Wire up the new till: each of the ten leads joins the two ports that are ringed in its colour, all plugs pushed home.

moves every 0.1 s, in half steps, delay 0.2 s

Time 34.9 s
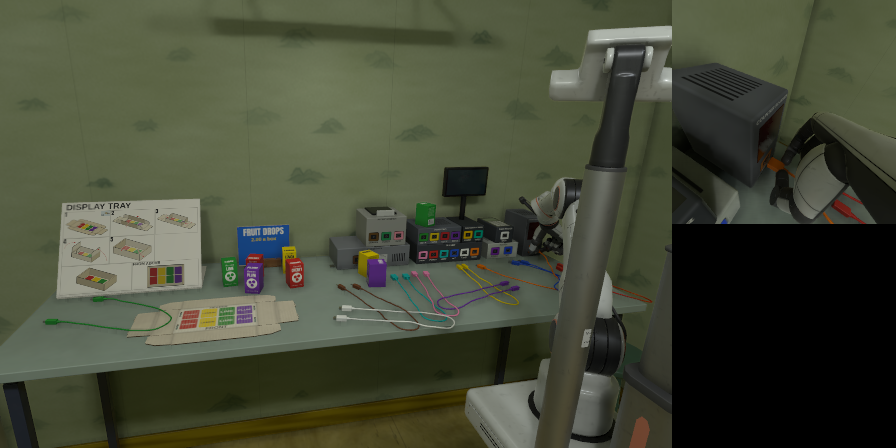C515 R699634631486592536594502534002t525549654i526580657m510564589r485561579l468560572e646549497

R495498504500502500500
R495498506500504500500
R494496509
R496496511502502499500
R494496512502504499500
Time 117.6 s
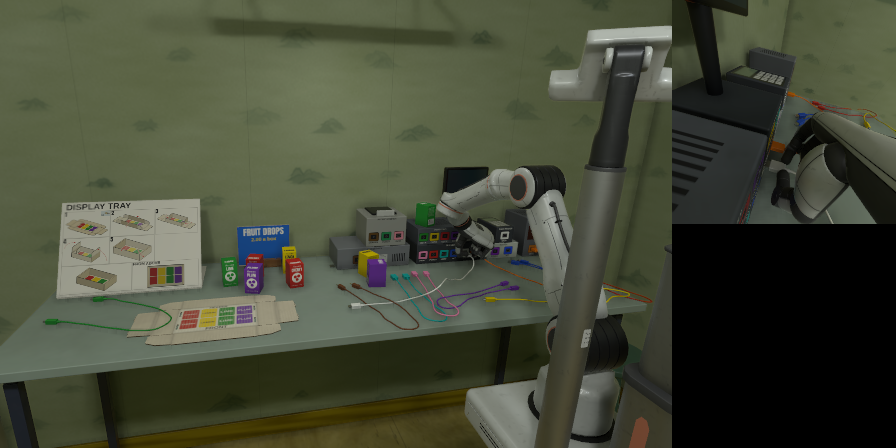C515 R625633615497593537600500508002t524549654i526582657m509564588r486562578l469560571e615540489

Rt505525487i506474483
hold
hold
hold
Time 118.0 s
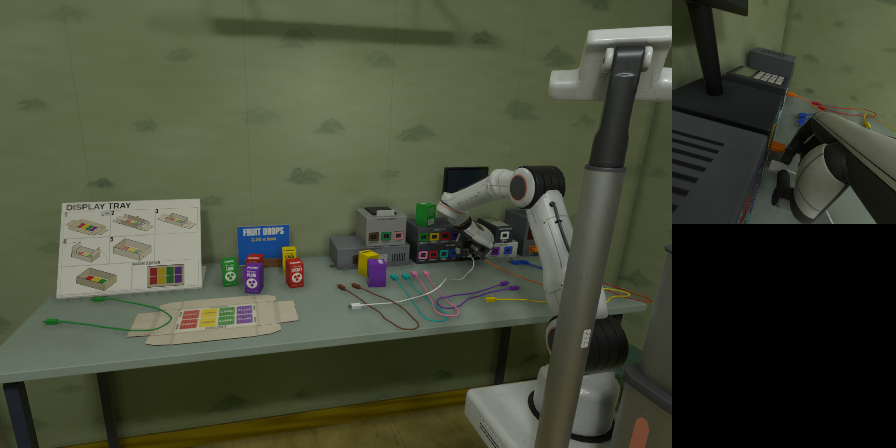C515 R625633615497593537600500508002t523550654i525582657m509564589r486562579l469560572e615540489

hold
R499498498
R501498492
R503498488
R503498485t503524488i505476485
R504498489t502520490i504479487m500501499r500500498l500500499
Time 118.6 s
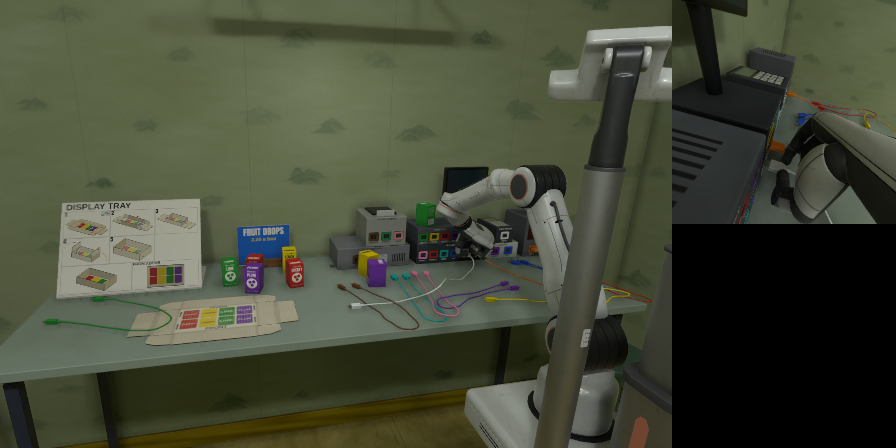C515 R625633615497593537600500508002t524549654i526582657m509564589r486562579l469560572e615539488

Rt502515493i504483490m500501497r500501497l500501498
R500498497t501511495i501487493m500501498r500501498l500501499
hold
Rm500500502r499499501l501499502
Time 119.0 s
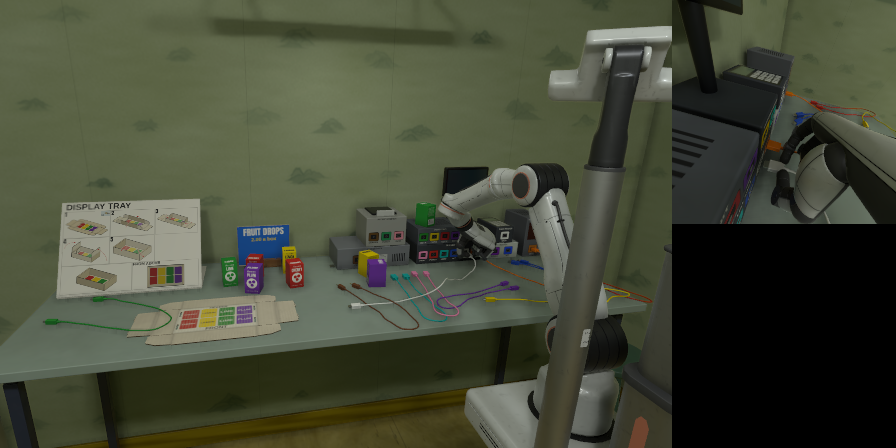C515 R625633613497593537600500508002t524549654i529581657m509565587r486562577l468560570e615538487

R502498499
hold
hold
hold
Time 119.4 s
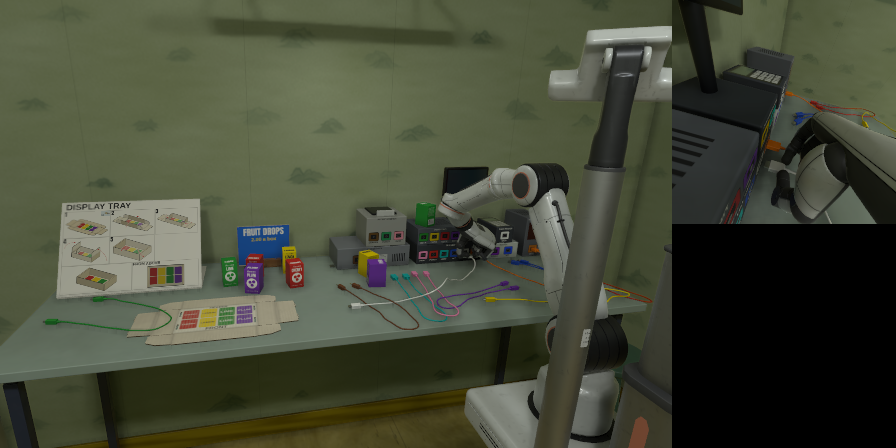C515 R625633613497593537600500508003t524549654i526581657m509565588r485561579l468560572e615538487

hold
R498496501504500502500
R496492505507500502500
R496494505506500501500
R499496506
R499498508
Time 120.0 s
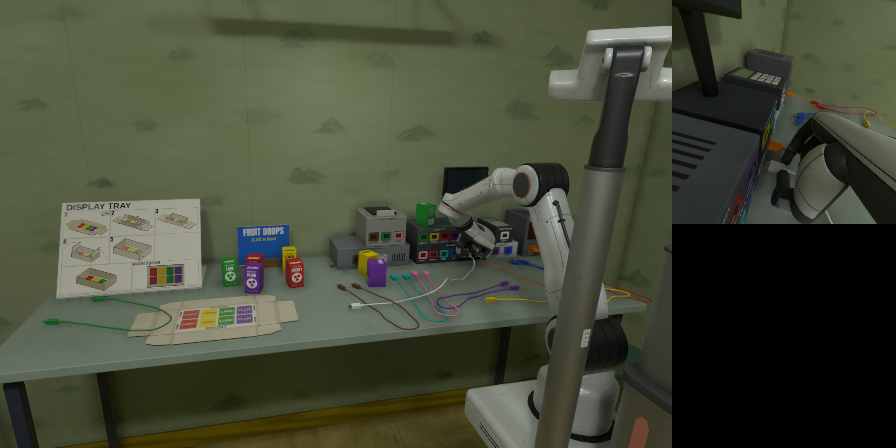C515 R625632614496592539600501508003t524549654i526581657m509565588r485561579l468560572e615538486

R499498508
R499498506
Rt502514494i503484491m500499501r500500501
R498498504t503517492i504482489
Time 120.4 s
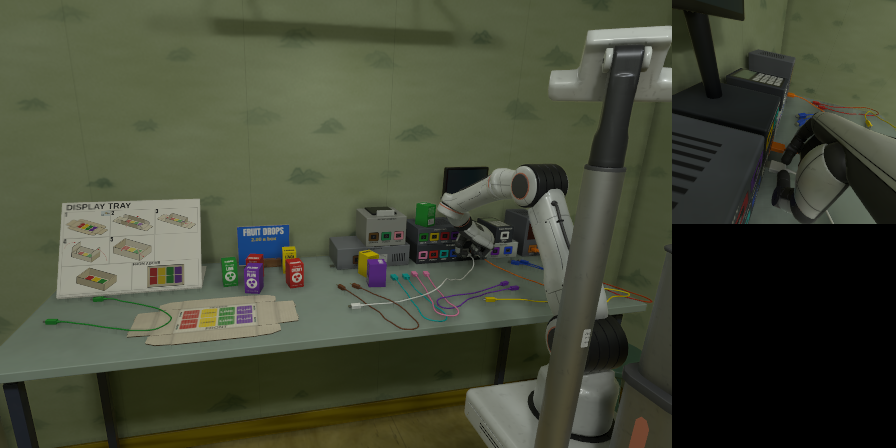C515 R624632615496592540600501508003t523549654i525582657m509565588r485561579l468560572e615539487

Rt504519491i505479487
R499498506t504522490i505477486
R499498506t505524488i504475484
Rt506525487i506474483
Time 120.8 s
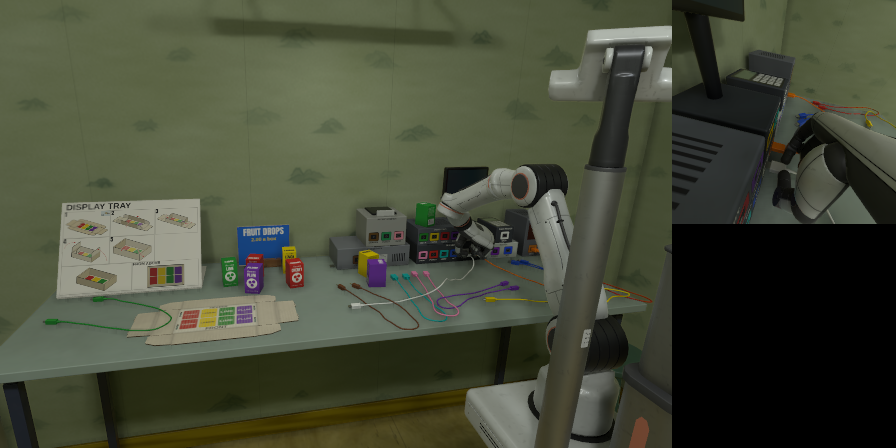C515 R624632615496592540600501508002t522549654i527582657m509564589r485561579l468559572e615539487

hold
hold
R498498504
hold
